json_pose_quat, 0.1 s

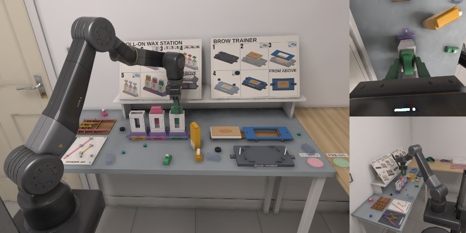R 552 -377 1001, -1 0 -100, -100 1 1, 38. Base. Camera -442 -462 1504, 87 8 -48, 7 -100 -5
{"arm": {"position": [0.552, -0.377, 1.001], "rotation": [0.003, 0.704, -0.710, -0.005], "gripper": 0.038}, "base": [0.000, 0.000, 0.000]}

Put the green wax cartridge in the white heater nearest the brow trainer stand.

{"arm": {"position": [0.552, -0.377, 1.003]}}
